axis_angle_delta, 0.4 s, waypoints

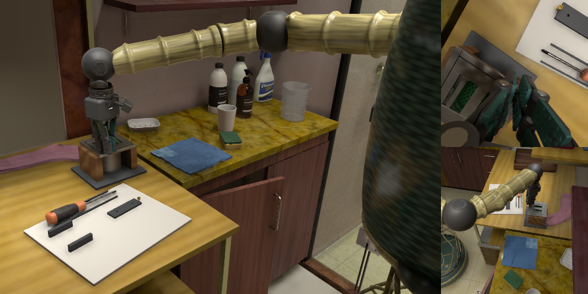R 889 16 121, -2 0 -100, -13 99 0, 7. Base. Camera 61 724 635, 48 -76 -43, -83 -56 6

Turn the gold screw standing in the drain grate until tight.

position: 0.3 1.1 0.1; rotation: 0.00 0.00 -1.00 47.9; gripper: 0.0
base: 0.0 0.0 0.0
